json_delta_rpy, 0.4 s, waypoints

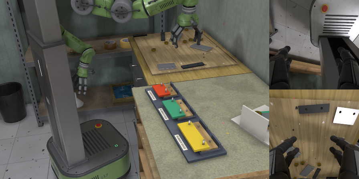R 424 -420 960, 4 11 -99, -95 33 0, 93, tips 18 -56 147, 18 53 147, -18 54 147, -18 -53 147. L 59 189 552, -42 0 -91, 0 -100 0, 126, tips 18 74 147, 18 -74 147, -18 -74 147, -18 74 147. Base. Camera -452 -1395 1465, 44 74 -50, 84 -53 -5

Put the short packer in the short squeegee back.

{"right": {"position": {"x": 43.4, "y": 166.6, "z": -4.8}, "rotation": {"roll": 3.5, "pitch": -1.1, "yaw": -0.5}, "grip": 0.71, "thumb": {"thumb_x": 0.0, "thumb_y": 2.6, "thumb_z": 0.0}, "index": {"index_x": 0.0, "index_y": -0.5, "index_z": 0.0}, "middle": {"middle_x": 0.0, "middle_y": -1.1, "middle_z": 0.0}, "ring": {"ring_x": 0.0, "ring_y": 0.6, "ring_z": 0.0}}, "left": {"position": {"x": 0.0, "y": 0.0, "z": -0.2}, "rotation": {"roll": -0.1, "pitch": 0.0, "yaw": 0.0}}, "base": {"forward": 0.1, "left": 0.0, "turn_left": 0.0}}
